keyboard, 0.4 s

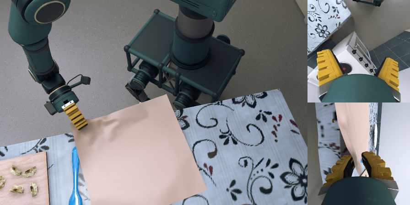R -224 788 307, 55 39 -74, 24 -92 -31, 17. L 545 434 458, 0 100 0, 54 0 84, 87. Camera 839, -1 90 43, 100 1 0

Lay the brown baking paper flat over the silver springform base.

R> a9 r9 w43 z5
